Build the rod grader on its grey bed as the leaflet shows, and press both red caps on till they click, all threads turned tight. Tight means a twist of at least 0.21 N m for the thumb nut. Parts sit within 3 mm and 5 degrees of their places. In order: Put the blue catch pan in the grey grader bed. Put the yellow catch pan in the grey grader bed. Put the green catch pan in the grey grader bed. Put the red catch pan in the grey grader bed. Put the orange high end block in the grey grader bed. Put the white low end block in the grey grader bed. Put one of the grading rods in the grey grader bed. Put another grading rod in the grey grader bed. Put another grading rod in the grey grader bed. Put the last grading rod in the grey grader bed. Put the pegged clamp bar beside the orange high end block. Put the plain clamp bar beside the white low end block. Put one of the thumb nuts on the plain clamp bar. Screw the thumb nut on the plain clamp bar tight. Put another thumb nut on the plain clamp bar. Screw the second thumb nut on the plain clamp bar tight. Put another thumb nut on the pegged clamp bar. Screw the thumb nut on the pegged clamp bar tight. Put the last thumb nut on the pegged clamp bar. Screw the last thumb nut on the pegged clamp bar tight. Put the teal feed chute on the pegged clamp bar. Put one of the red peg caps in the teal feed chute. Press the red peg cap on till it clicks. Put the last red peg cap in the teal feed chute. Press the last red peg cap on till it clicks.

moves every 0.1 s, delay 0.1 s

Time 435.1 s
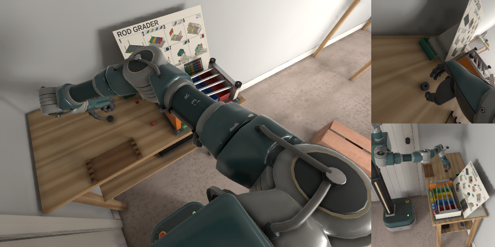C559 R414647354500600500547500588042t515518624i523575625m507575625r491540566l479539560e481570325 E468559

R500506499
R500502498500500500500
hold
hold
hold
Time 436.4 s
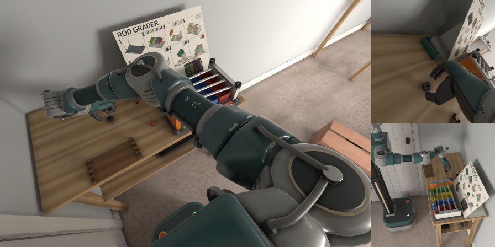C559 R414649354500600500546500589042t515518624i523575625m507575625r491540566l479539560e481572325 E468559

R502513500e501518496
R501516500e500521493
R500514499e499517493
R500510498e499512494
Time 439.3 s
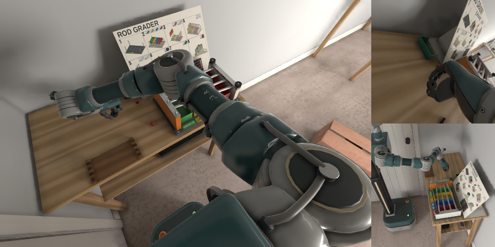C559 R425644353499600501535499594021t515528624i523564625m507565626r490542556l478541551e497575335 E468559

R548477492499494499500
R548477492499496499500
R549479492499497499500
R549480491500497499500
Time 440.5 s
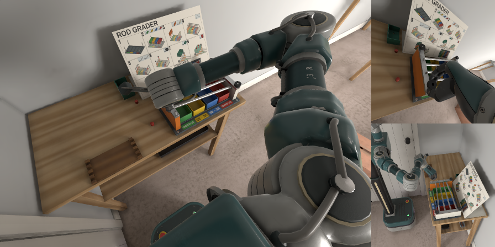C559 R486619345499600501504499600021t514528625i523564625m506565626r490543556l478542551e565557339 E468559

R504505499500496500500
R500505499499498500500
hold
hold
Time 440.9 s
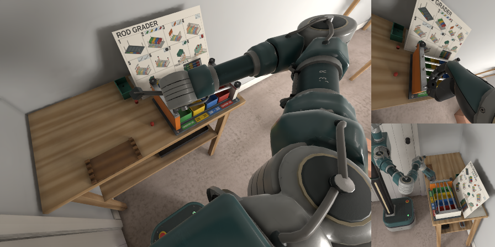C559 R490621344500600500496500600021t514528625i523564625m506565626r490543556l478542551e571557336 E468559

R500499498
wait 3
Re499494501
hold
hold
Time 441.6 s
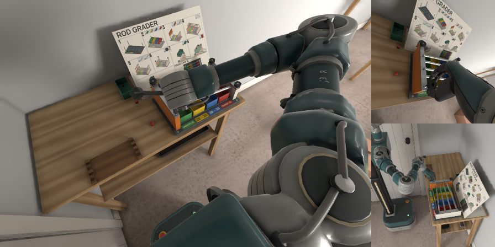C559 R490621344499600500496500600021t514528625i523564625m506565626r490543556l478542551e571557336 E468559

hold
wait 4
R498504499
R497509499
R497511499
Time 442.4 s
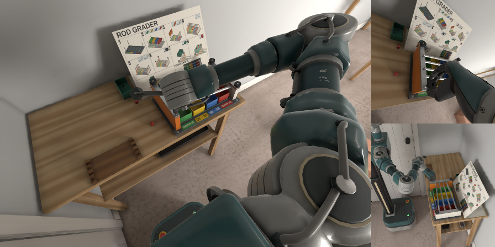C559 R489622344500600500496500600021t514528625i523564625m506565626r490543556l478542551e570557337 E468559

R499510499
R500506499
hold
hold
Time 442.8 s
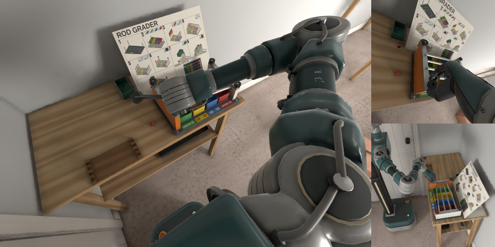C559 R489624345499600501496499600021t514528625i523563625m506565626r490543556l478542551e570558337 E468559

R500504498t501514495i500496499
hold
hold
hold
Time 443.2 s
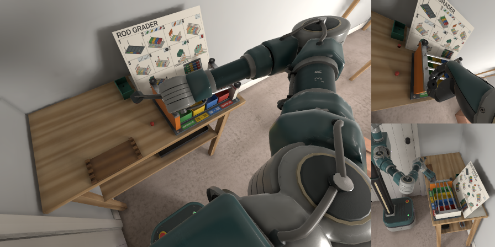C559 R489625345499600501496499600021t514529624i523563625m506565626r490543556l478542551e570558337 E468559

hold
R501502499
R502501499
R500501500
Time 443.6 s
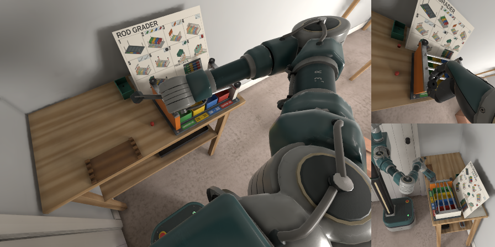C559 R489625345499600500496500600021t514529624i524563625m506565626r490543556l478542551e570558337 E468559

R498501501
R497502499
R497502497
R499502496t502514497i499496499m501490496
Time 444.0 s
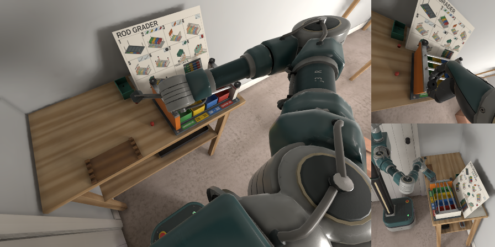C559 R489625345499600500496500600021t513528623i524563625m506565626r490543556l478542551e569558337 E468559

R500502495
R502502495
R503502496
R503502499
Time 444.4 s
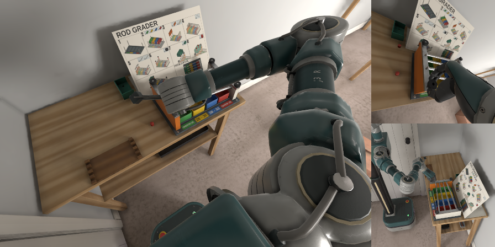C559 R489625344499600501496499600021t514529624i523563625m507566626r490543556l478542551e569558337 E468559

R502500502
R500500502
R499500501
R499500500m499492497
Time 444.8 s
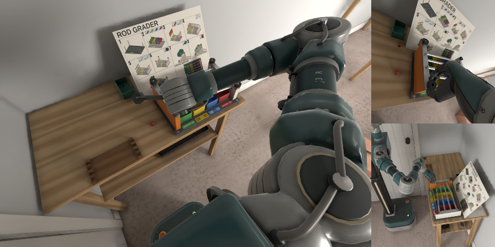C559 R489625345499600500496500600021t515527624i523563625m507564625r490543556l478542551e570559337 E468559

R499500499
hold
hold
R500500499
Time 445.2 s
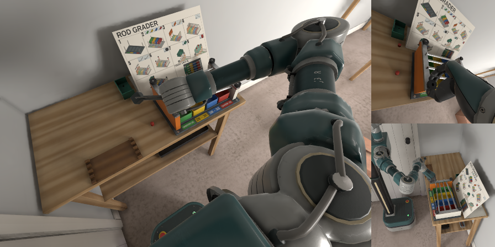C559 R489625345499600500496500600021t515528624i523563625m507564625r490543556l478542551e570559337 E468559

hold
hold
R500502499
R500504500
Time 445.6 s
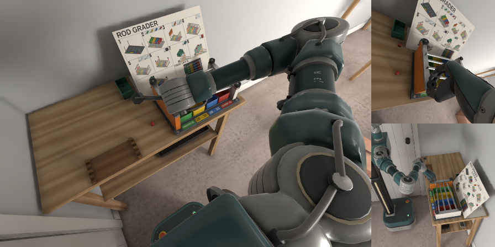C559 R489626345499600500496500600021t515528624i523563625m507564625r490543556l478542551e570559337 E468559

R500505500
R500504500
R500502500
R500502500
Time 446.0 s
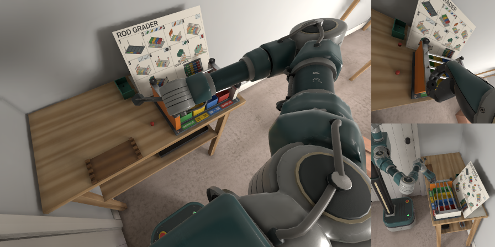C559 R489627345499600500496500600021t515527624i523563625m507564625r490543556l478542551e569559337 E468559

hold
hold
R500502500500523500500t500520494i499495499m499491497
R501502501500542500500t500516495i499496499m500493497
Rt500505499i500499500m500497499
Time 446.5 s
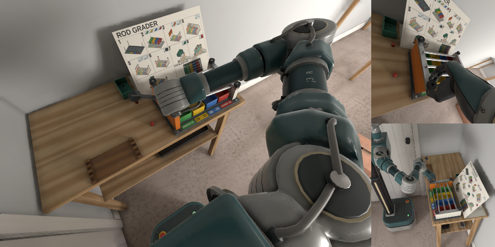C559 R489627345499600500526500597021t515527624i523562625m506564625r490543556l478542551e561562341 E468559

R500501499501500499500t501500500i500501500m500501500
R501501498501473500500t502499500i500502500m500502500
R501501498500454500500t501499500i500503500m500503500
R501498498500446500500t500498500i500503500m500503500e554486473
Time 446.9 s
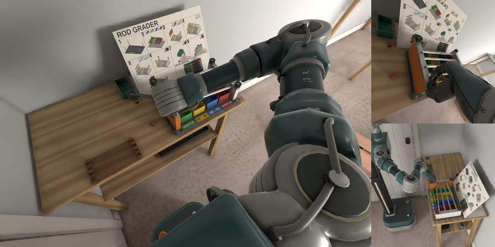C559 R489627345500600500496500600026t517524625i523564625m507566625r490543556l478542551e570560337 E468559

R501497497501445500500t498497499i500505500m500506500r500499501l500499501
R500496497501449501500i500505500r500499502
R500497497500454500500t499499500i501505501r500498506l501498505e533492476
R499497499500460501500t500507501i501496501m500494501r500498509l501498508
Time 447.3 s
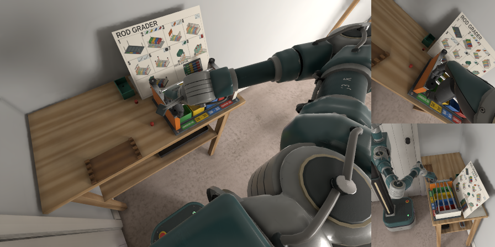C559 R489627344501600500435500576033t515522624i523569625m507571625r490542557l478541552e584557328 E468559

R499497500500468502500t500509501i501493501m500492501
R499498499500478502500t500506499i500497499m500497499
R499498499500490501500t501512496i499494498m499494497r500500499l500500499
R500499498500497500500t501519494i498490497m499492496r500500497l501500497
